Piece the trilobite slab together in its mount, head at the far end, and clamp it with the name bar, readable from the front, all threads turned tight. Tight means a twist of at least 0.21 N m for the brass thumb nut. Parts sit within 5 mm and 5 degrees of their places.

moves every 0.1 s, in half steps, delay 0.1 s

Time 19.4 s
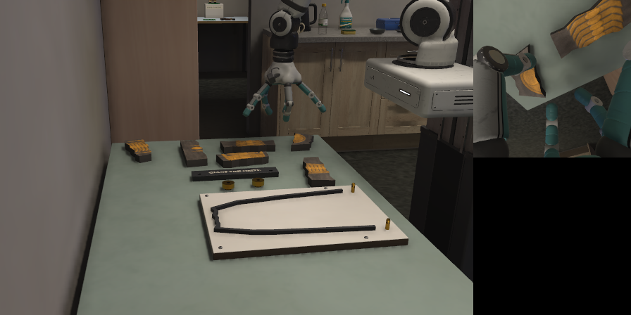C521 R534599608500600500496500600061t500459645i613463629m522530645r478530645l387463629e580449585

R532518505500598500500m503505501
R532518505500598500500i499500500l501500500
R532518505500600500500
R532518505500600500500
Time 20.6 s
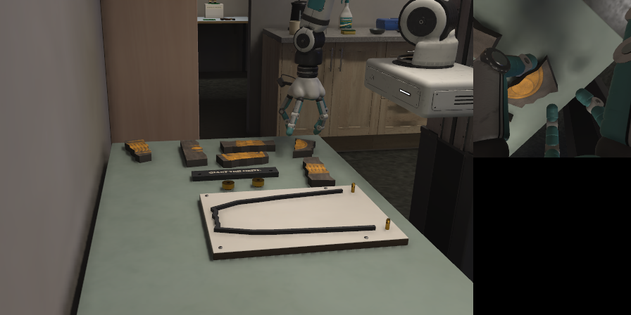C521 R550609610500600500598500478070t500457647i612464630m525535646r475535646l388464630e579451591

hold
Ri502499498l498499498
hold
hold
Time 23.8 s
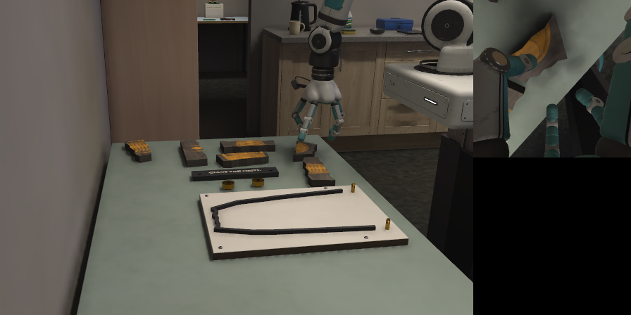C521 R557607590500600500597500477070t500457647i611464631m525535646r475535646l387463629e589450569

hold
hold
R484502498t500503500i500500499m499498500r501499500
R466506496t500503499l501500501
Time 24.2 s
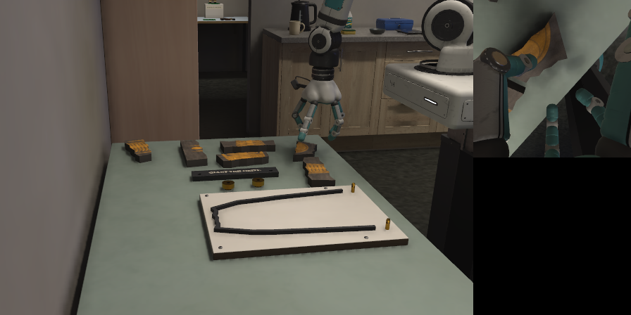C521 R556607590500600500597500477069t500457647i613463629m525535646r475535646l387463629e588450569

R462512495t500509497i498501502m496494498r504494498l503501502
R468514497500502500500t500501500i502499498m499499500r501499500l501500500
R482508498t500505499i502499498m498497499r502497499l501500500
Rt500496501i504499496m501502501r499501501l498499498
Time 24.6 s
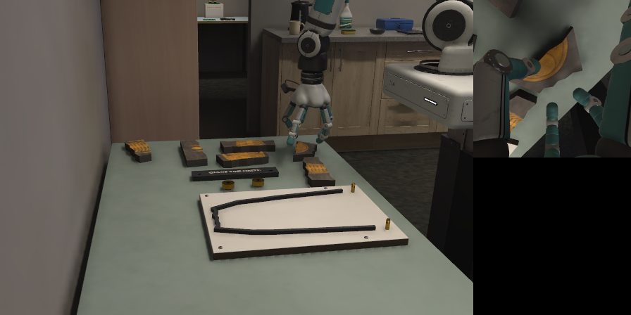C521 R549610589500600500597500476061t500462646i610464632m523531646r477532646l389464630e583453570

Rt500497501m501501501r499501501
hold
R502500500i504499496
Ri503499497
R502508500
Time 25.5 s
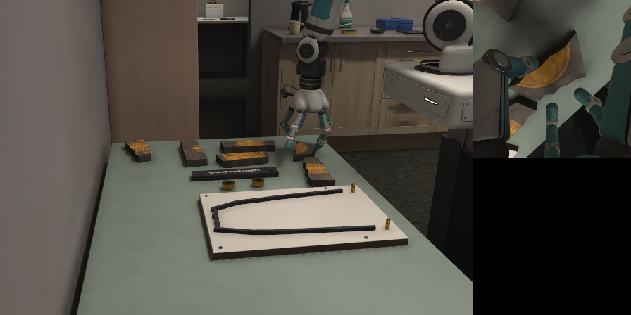C521 R549615589500600500597500476065t500459647i611464631m524532647r476533646l387463629e577457573

R502520500t500505500m497496500r503496500
R502510498t500505500m497496500
Rt500505500m497496500r503496500
Rt500505500m497496500r503496500
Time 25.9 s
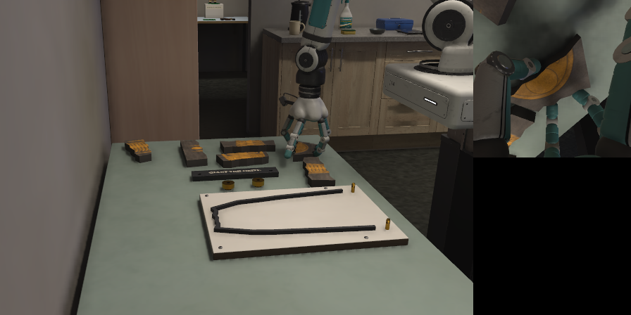C521 R549619589500600500597500476056t500464647i612464630m521529647r479529646l387463629e575459574

Rt500501500m497496500r501499500
Rt500506497i500500499m497496498r503496498l501501502
Rt500513494i497501502m493491495r506491495l504502504
Rt500519492i494502505m491487493r509487494l506502505
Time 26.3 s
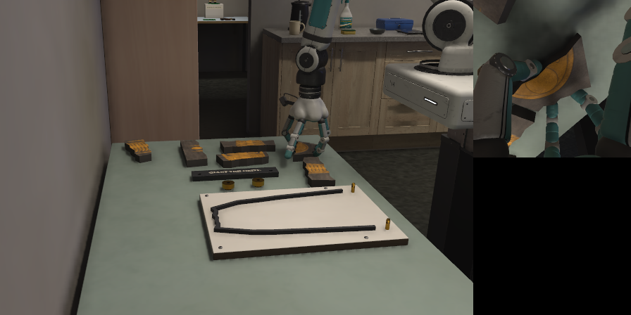C521 R549619589500600500597500476052t500466646i609464632m520527647r480528646l388464630e575459574

Rt500517493i494502505l506502505
Rt500517493i496501503l506502505
Ri497501502l506502505
R502494500l506502504
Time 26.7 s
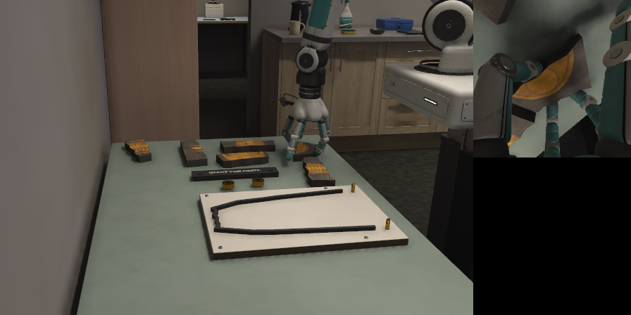C521 R549619589500600500597500476050t500467646i600467640m519527646r480527646l395466636e575459574

R502486500l506502504
R502472500i502499499l506502504
R502456500m492487494l507502504
R502448500l507502504
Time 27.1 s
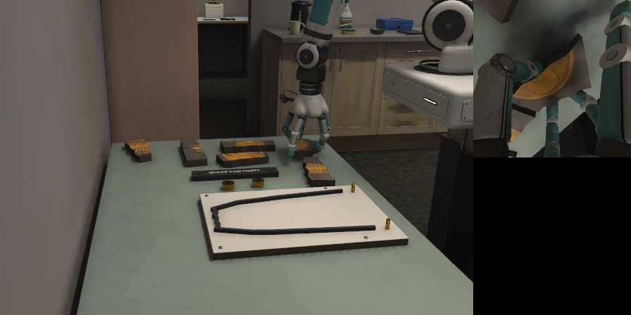C521 R549614589500600500597500476050t500467646i598468641m519527646r481527646l403468641e579455572

R500452500i501500499l507502504
R500466500l506502503
Ri499501501
Ri497501502
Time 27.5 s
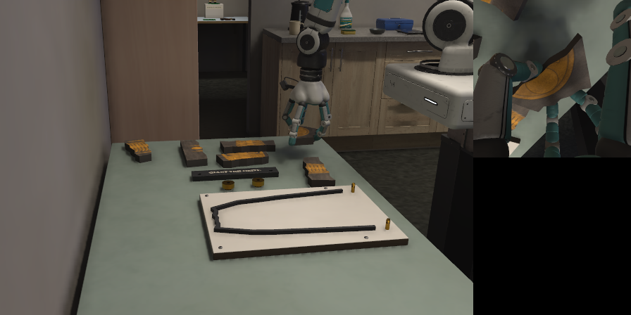C521 R549607589500600500597500476050t500467646i599468640m519527646r481527646l410471645e585451569

R502498500
Ri499500500
B503497500
Ri499500500 B511488500
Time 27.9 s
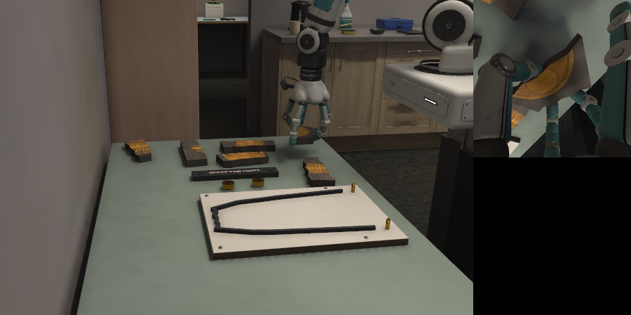C521 R549607589500600500597500476050t500467646i597469642m519527646r481527646l411471645e584451569

Ri497501502 B520477500
Ri496501502r508487495 B525472500
B521477500
B511488500
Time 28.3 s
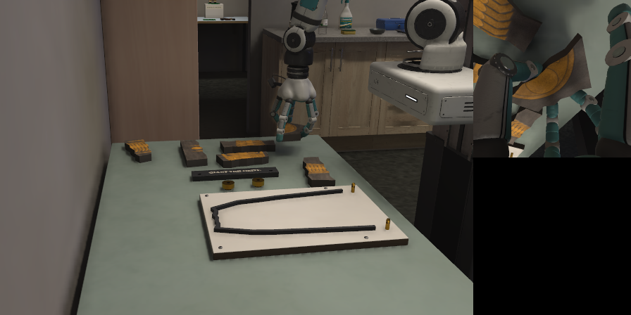C521 R538608599500600500597500476050t500467646i593470643m519527646r481527646l411471645e574451577

Ri498501501
Ri497501501
hold
hold
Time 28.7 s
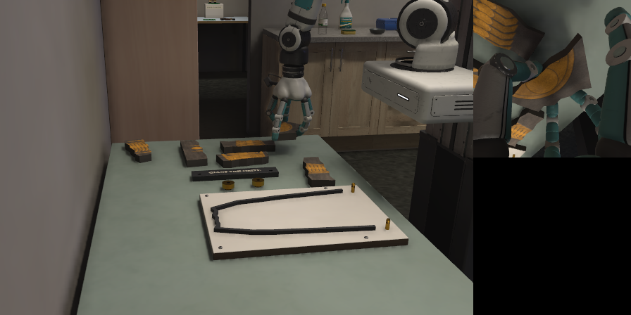C521 R538607598500600500597500476050t500467646i590471645m519527646r481527646l411471645e574451578

hold
hold
hold
hold
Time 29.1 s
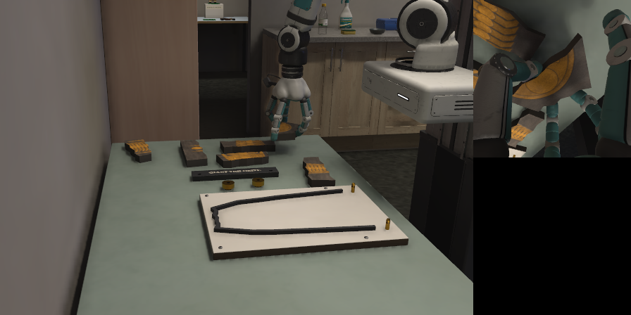C521 R538607599500600500597500476050t500467646i590471645m519527646r481527646l411471645e573451578

R498492489500492500500
R495488478500480500500
R489486457500464500500
R483488439500448502500
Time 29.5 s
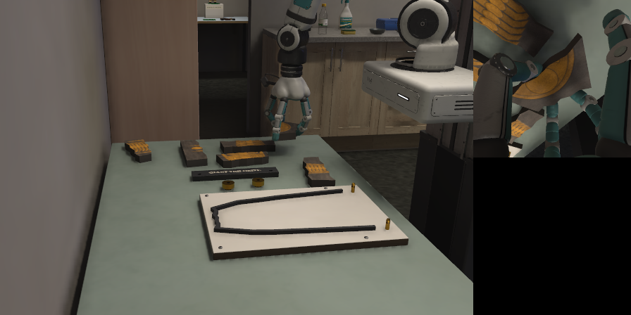C521 R536606594500600500600500491050t500467646i590471645m519527646r481527646l411471645e574450575

R477490421500432502500i499500500m493486494r507487494
R475490412500424500500
R474490408500420500500
R474490408498420500500
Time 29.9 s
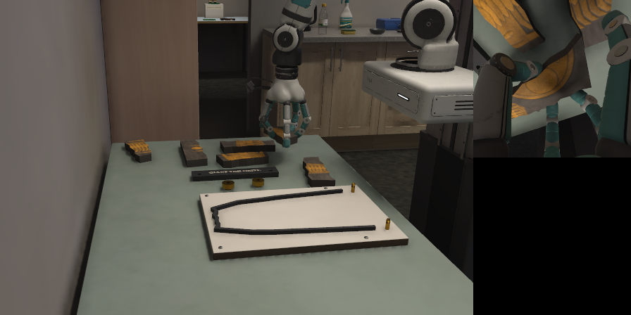C521 R531604576500600501590500543050t500467646i589471645m520527646r481527646l411471645e573449565

R474492408498420500500
R472492407498420502500
R472492407498418502500
R474494408498418500500
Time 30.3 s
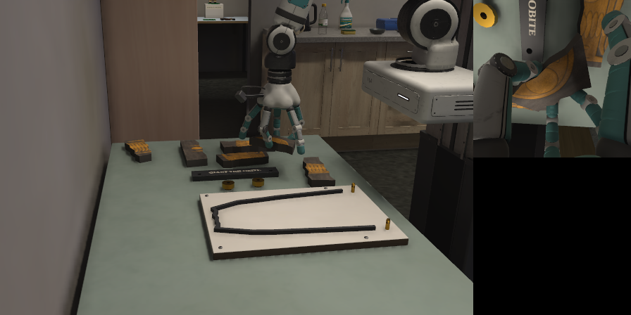C521 R524603556500600501550500587050t500467646i589471645m520527646r481527646l411471645e571450556

R474496408498420500500
R472496409498420500500
R472496409498420502500
R472498409498420502500
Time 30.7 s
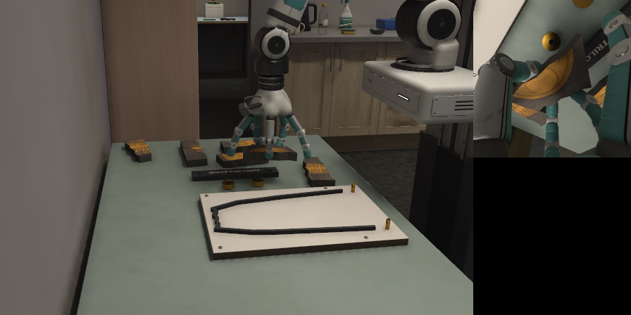C521 R519603538500600501499499600050t500467646i589471645m520527646r481527646l411471645e569451549

R474498408498420500500
R474500408498420500500
R472500409498420500500
R473502412498420500500
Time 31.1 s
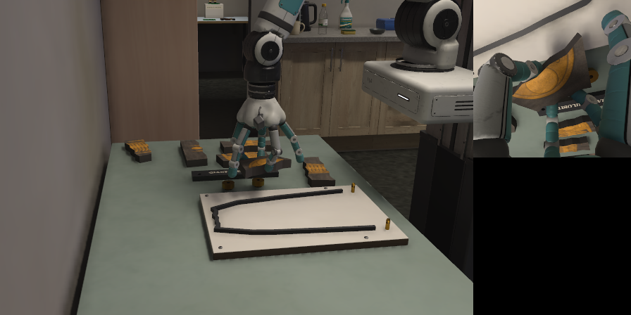C521 R512603515500600501437500577050t500467646i589471645m520527646r481527646l411471645e564456537

R474502410498420500500
R474502410498420502500
R474504410498420502500
R475504414498422500500
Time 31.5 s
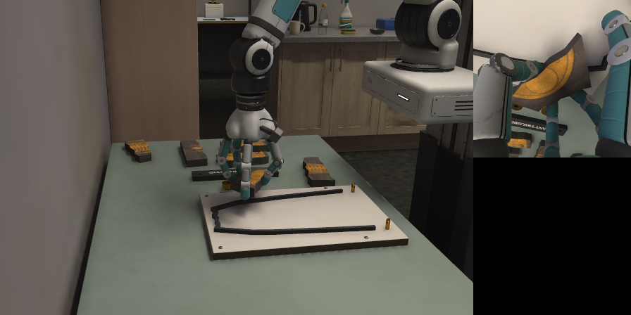C521 R506605495500600500404500528050t500467646i589471645m520527646r481527646l411471645e560462527

R478504425500434500500
R482504443498448500500
R490506463498464500500
R494504480498480502500
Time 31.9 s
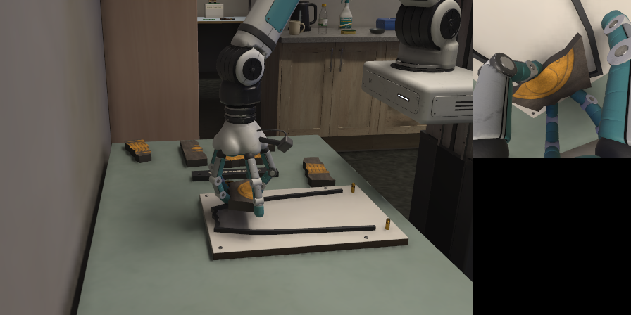C521 R501607482501600500401501488050t500467646i589471645m520527646r481527646l411471645e557468520

R498500491500490502500
hold
hold
R502496502498502500500
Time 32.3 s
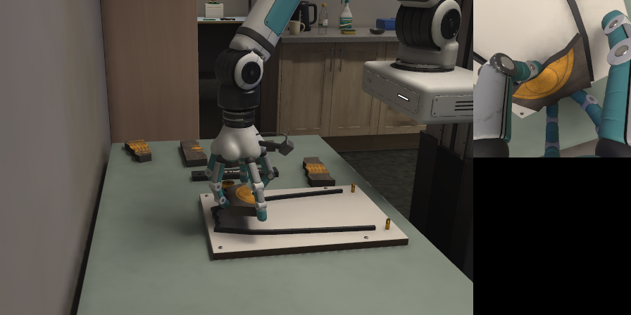C521 R501607481500600500401500483050t500467646i589471645m520527646r481527646l411471645e557469519

hold
hold
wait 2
R503496503m492487494r506486494
R503494505
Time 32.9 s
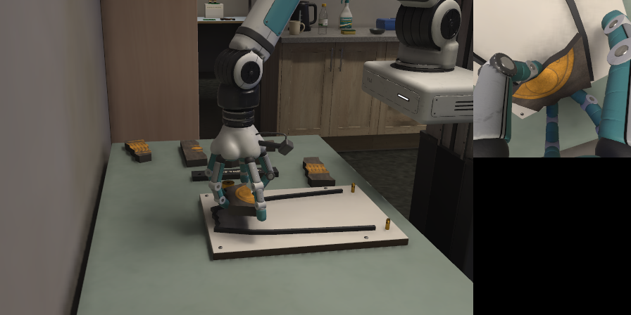C521 R501607481500600500401500484050t500467646i589471645m520527646r481527646l411471645e557468520

hold
hold
hold
R506514499
R511528498
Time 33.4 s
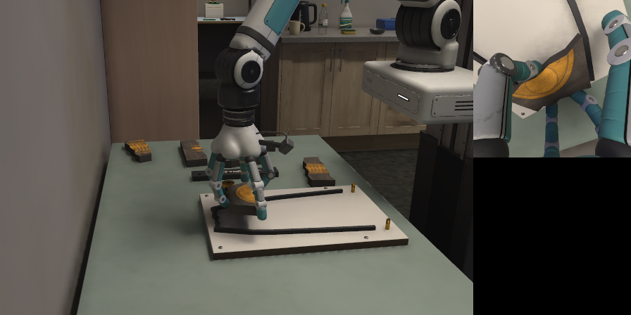C521 R501607481500600500401500484050t500467646i589471645m519527646r480526646l411471645e557469519

R509530498
R502522500
R502514502
R502508502t500513495m495490496r505490496
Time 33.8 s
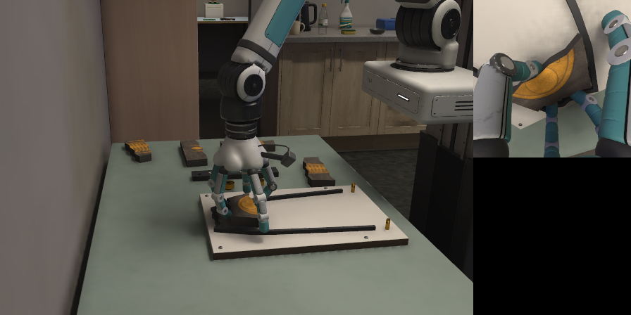C521 R502614480500600500401500484050t500467646i589471645m519527646r480526646l411471645e555472517

R502502502t500504499m498497499r502497499
R502500502t500499500m500501500r500501500
hold
R502494502m501500500r499500500
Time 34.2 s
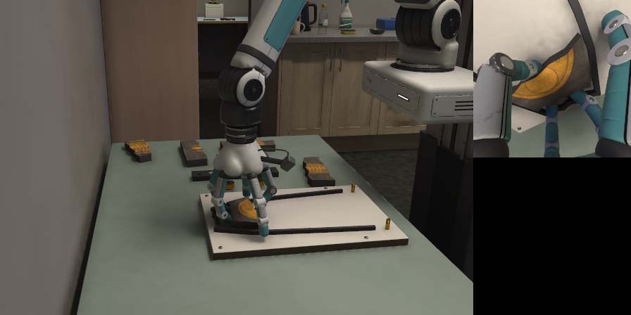C521 R502615480500600500401500484053t500465647i589471645m520528647r480528646l411471645e554473517

R502484502t500500499m501500500r499500500
R503474503t500498500i503499499m502502500r498501500l497499499
R511470505r499502500
R523472505i505498498l495498497
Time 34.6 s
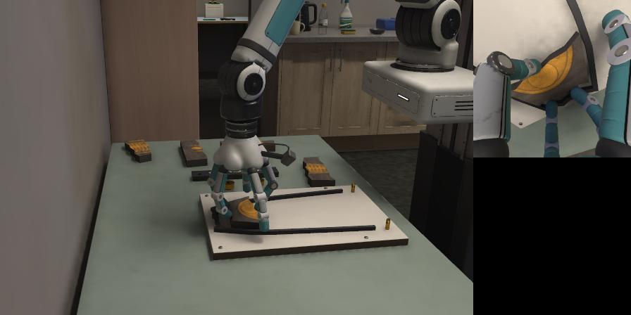C521 R503611481500600500401500484057t500463647i591470644m521529647r478529646l409470644e556470518

R549482509i512496493l488496493
R575492515i515495491l487496492
R585500515i514496490l486496490
R576510516i511497491l490497492
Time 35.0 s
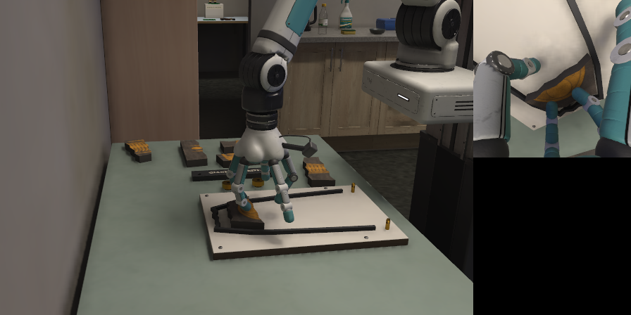C521 R517609483500600500401500484058t500463647i606465635m522530647r478530646l396466637e563463520

R551522510i505499496l492497493
R523532505
R507528504l497499497
R502518502i504499496
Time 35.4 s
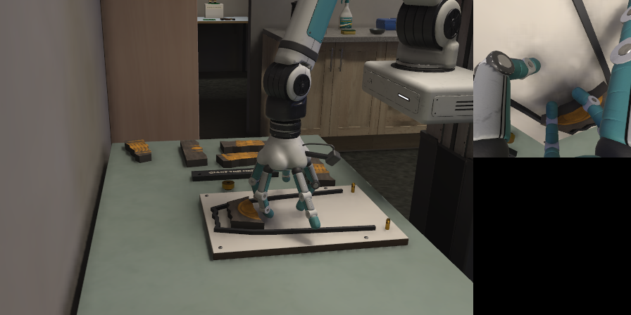C521 R523615484500600500401500484058t500463647i610464632m522530647r478530646l388463630e564465517

R502510502i503499497
R502506502
Ri504499496r500501500
hold
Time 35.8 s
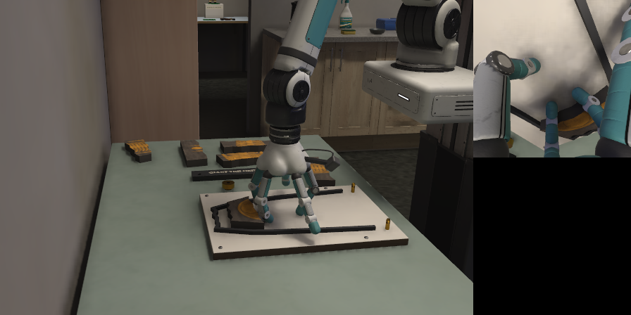C521 R523616484500600500401500484058t500463647i611464631m522530646r478530646l387463629e563465517

Rt500499500i503499497
hold
Rm501501501r500502501
R500496502
R496492501
R485490501
R476490499r500499500
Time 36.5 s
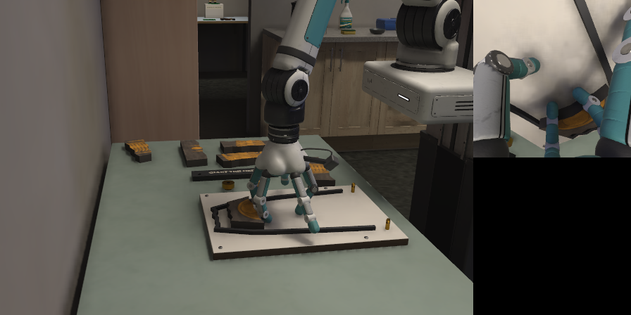C521 R522615483500600500401500484060t500462647i611464631m523530647r478531647l387463629e563465517

R472494498
R472498498m499501500
R478500497m499501499
R484500498r500501500
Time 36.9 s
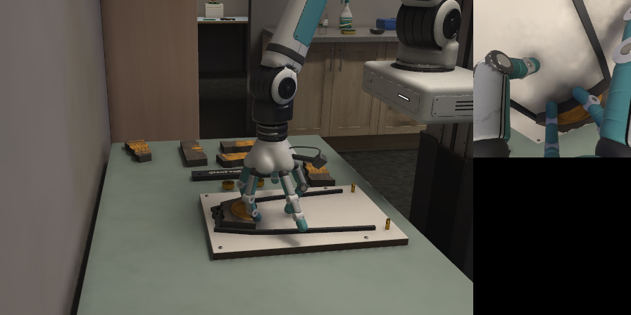C521 R516615483500600500401500484058t500462647i611464631m522529647r478529647l387463629e560467517

R492498500r500502500
Rm500503500r501503500
hold
Rm500504501
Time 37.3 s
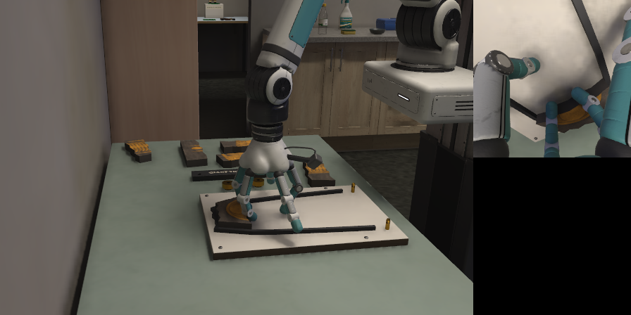C521 R515615482500600500401500484058t500462647i611464631m522529646r478530647l387463629e560467517

hold
R508498502
R514496503m500504501
R513490505m501502501
R505484503m501499500r499499500
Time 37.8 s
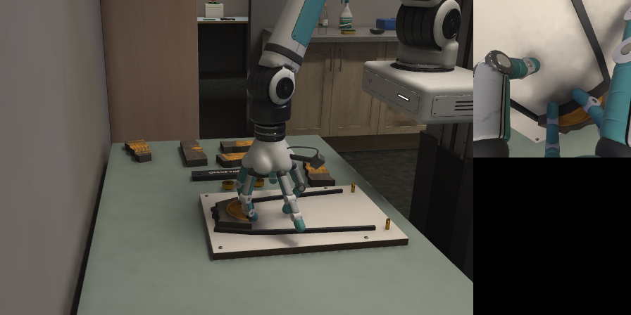C521 R516614483500600500401500484061t500462647i611464631m522533647r478531647l387463629e561466518

R503478503
R501474504t500499500m501499500r499500500
R501470515500492500500
R497472530500484500500
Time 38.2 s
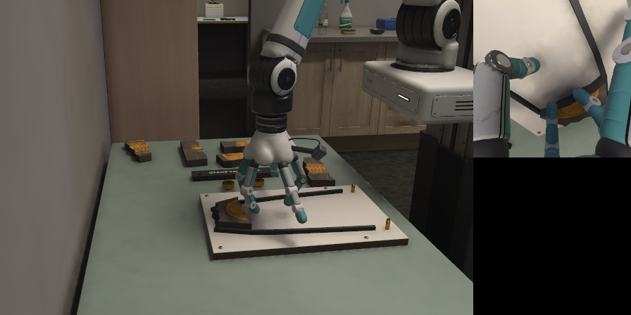C521 R517609484500600500402500482061t500461647i611464631m523531647r477531647l387463629e563463520

R493478556500470500500
R489484584500456500500
R486488606500444500500
R485490618502438500500
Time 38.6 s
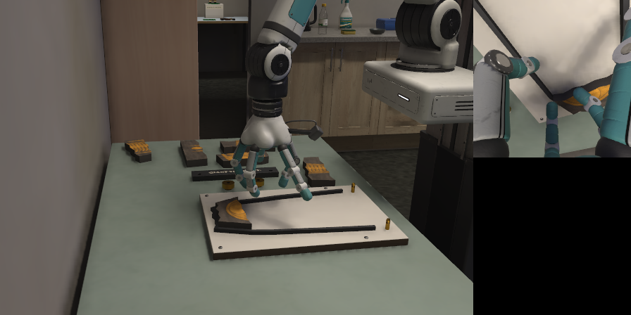C521 R514605500500600499412500453061t500461647i612464631m523531647r477531647l387463629e564459529

R486494622502434500500
R484494622500432500500
R484498622500432500500
R484500622502432500500
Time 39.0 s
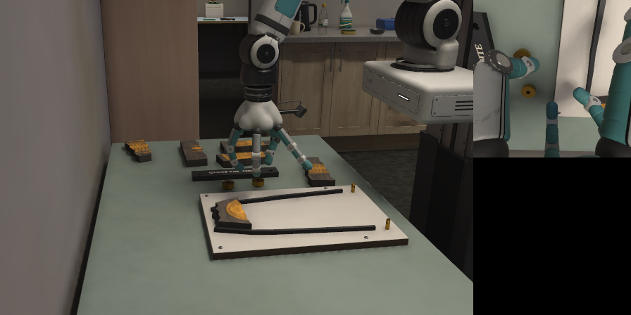C521 R511605526501600499445500417061t500461647i612464631m523531647r477531647l387463629e563456542

R486502622502432500500
R484504622502434500500
R484506624502434502500
R485508620502434502500
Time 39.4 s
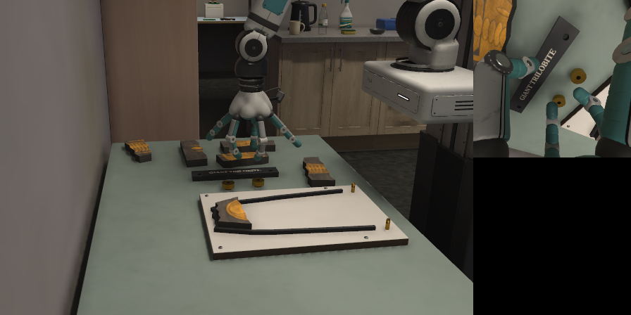C521 R508606551500600499491499400061t500461647i612464631m523531647r477531647l387463629e561456554

R486510604502444500500
R489512582502456500500
R494512554502470500500
R497512532502482500500
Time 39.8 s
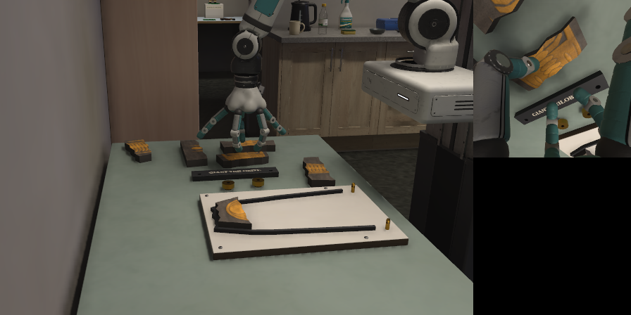C521 R506608569500600500525500403061t500461647i612464631m523531647r477531647l387463629e558458563

R499506514502492500500
hold
R502498500500500500500
hold
hold
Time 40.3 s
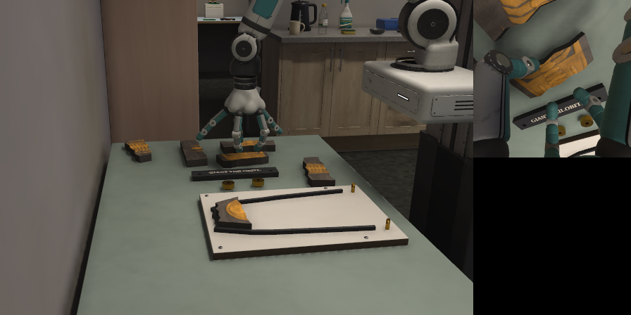C521 R505609571500600500529500404061t500461647i612464631m523531647r477531647l387463629e557459564

hold
hold
R502500500
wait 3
R500516500500498500500
R498532500500496500500
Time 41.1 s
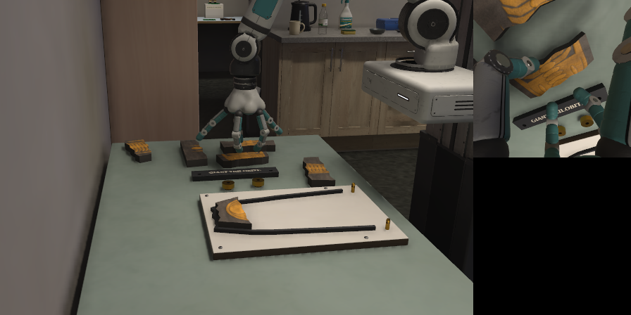C521 R505611571500600500529500404061t500461647i612464631m523531647r477531647l387463629e556460564

R498538500
R500532500t500502500i501499499m498498500r501499500
R502524500t500505500m497496500r503496500
R502514500m497495500
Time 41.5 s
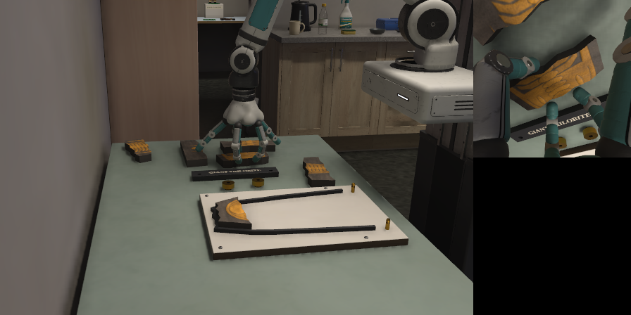C521 R505618571500600500530500405058t500463647i612463630m522530647r478530647l387463629e550464564

R502506500t500505500i501500499m497495500r503496500
Rt500505500m497495500r503496500
Rt500505500m496495500r503496500
Rt500501500m499500499r503496500
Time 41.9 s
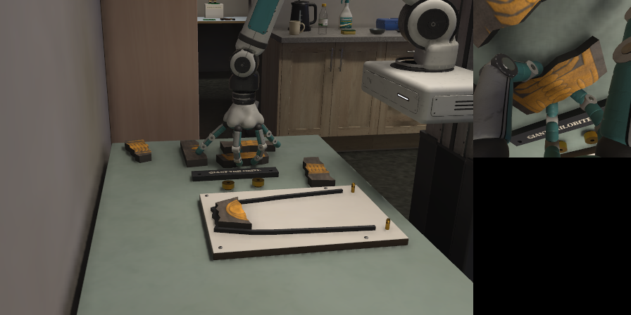C521 R505619571500600500530500405048t500468647i611464631m519526647r482525647l387463629e550465565

Rt500504499m497496498r502498499
Rt500510496i499500500m494491496r505493497l503501503
Rt500517492i496501503m491486494r507489494l506502505
Rt500518491i494502505m490485493r508487493
R502490500t500518491i495502504l506502505
R502480500t500518492i497501502l506502505
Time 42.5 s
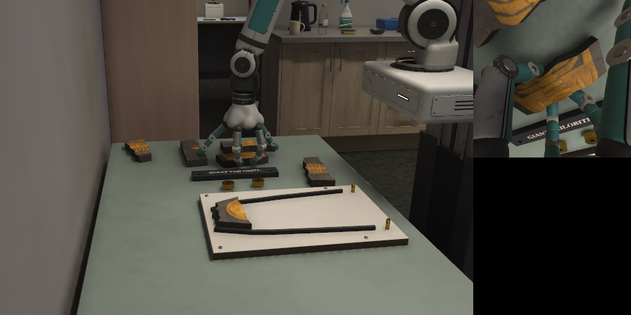C521 R504619571500600500530500405044t500470646i603466637m517525647r483524646l391465632e550465564

R502464500i498501501l506502505
R502452500m492485493r507487494l506502504
R502448500l506502504
R502456500i503499498l506502504
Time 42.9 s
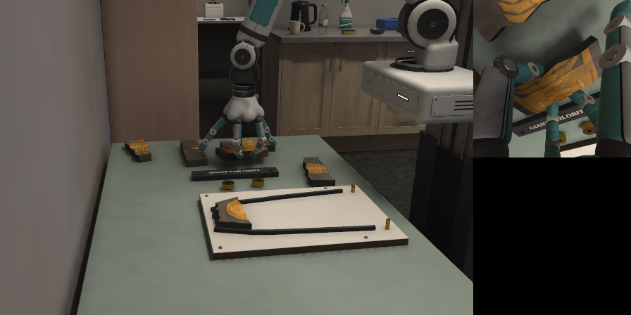C521 R505611571500600500530500405044t500470646i596469642m518525647r483524646l399467638e556460564

R502474502l507502504
R502490502l507502504
Rl507502504
hold
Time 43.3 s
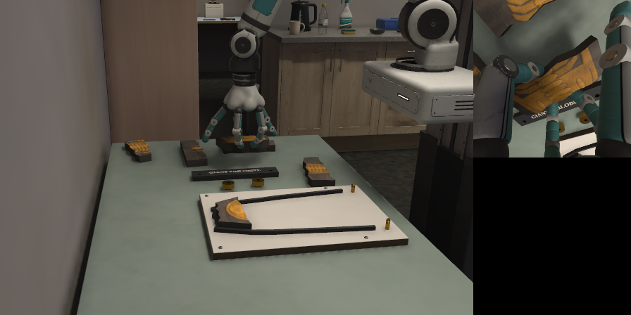C521 R505607571500600500530500405044t500470646i597469642m518525647r483524646l406469643e558458563

R502496498m492485493r506487494l504502502
R503490488500508502500
R504484472500516502500
R508484446500530500500
